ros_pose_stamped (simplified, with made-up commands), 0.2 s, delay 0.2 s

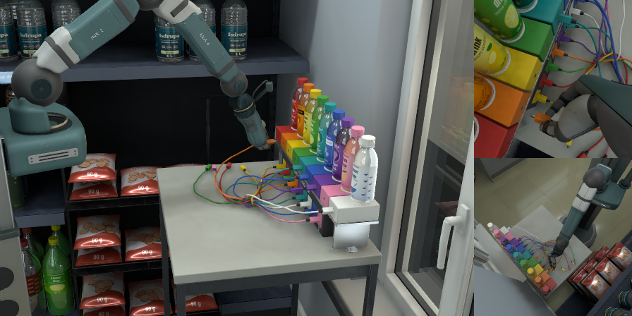R 701 -6 115, 66 47 -59, -21 -64 -74, 2, tips 15 35 124, 17 58 125, 7 45 63. Base. Camera -174 -1384 752, 45 80 -39, 87 -48 1
pose: {position: {x: 0.7012, y: -0.0060, z: 0.1153}, orientation: {x: -0.860, y: 0.236, z: -0.286, w: 0.349}}
gripper: {position: 0.0017}
thumb: {thumb_x: 0.0153, thumb_y: 0.0348, thumb_z: 0.1240}
index: {index_x: 0.0166, index_y: 0.0579, index_z: 0.1254}
middle: {middle_x: 0.0065, middle_y: 0.0451, middle_z: 0.0629}
base: {forward: 0.0000, left: 0.0000, turn_left: 0.000}

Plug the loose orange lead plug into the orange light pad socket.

pose: {position: {x: 0.7131, y: -0.0105, z: 0.1119}, orientation: {x: -0.860, y: 0.236, z: -0.289, w: 0.348}}
gripper: {position: 0.0000}
thumb: {thumb_x: 0.0169, thumb_y: 0.0421, thumb_z: 0.1224}
index: {index_x: 0.0169, index_y: 0.0490, index_z: 0.1226}
middle: {middle_x: 0.0065, middle_y: 0.0452, middle_z: 0.0628}
